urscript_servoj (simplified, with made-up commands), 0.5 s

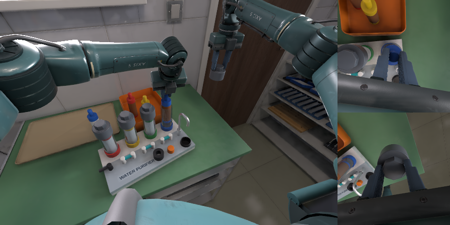R joints 101 36 -90 46 -88 101 -166, 602 -361 1099, 0 1 -100, -6 -100 -1, 36. L joints 102 -12 -104 60 -95 73 74, 557 -125 1031, 42 -1 -91, -1 -100 1, 17. Torso joints 427. Base. Camera 111 -21 1360, 71 -18 -68, -25 -97 0
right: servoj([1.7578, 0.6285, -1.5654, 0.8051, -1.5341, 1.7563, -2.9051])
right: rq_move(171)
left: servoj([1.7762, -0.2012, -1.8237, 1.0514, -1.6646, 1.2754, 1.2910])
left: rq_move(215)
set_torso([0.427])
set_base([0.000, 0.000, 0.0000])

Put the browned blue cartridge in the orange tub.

right: servoj([1.7575, 0.6297, -1.5654, 0.8087, -1.5342, 1.7556, -2.9028])
right: rq_move(193)
left: servoj([1.9409, -0.1955, -1.6983, 0.9586, -1.5599, 1.4339, 1.1723])
left: rq_move(255)
set_base([0.000, 0.000, 0.0001])
